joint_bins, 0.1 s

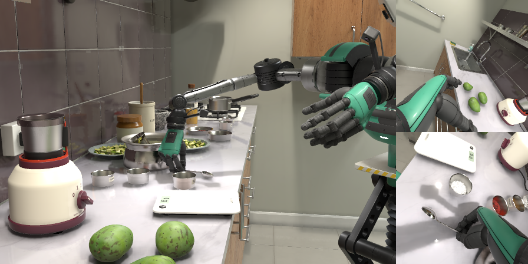R joints 93 95 -106 78 107 -66 -48, 331 -606 916, -36 -11 -93, 83 41 -37, 0, tips 15 40 124, 23 52 125, 6 52 125, -10 43 55, -22 42 51. L joints 52 30 -48 141 13 -100 134, 441 7 1176, 55 -71 -44, -74 -66 15, 96, tips 15 12 123, 21 -106 124, 4 -106 125, -13 -107 122, -28 -104 102. Torso joints 309. Camera 1128 585 1318, -58 -80 -19, -81 59 0

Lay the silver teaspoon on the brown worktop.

128 128 128 128 128 128 128 0 128 127 129 128 129 128 128 128 128 128 128 128 128 128 128 128 128 128 128 128 128 128 255 128 128 128 128 128 128 128 128 128 128 128 128 128 128 128 128
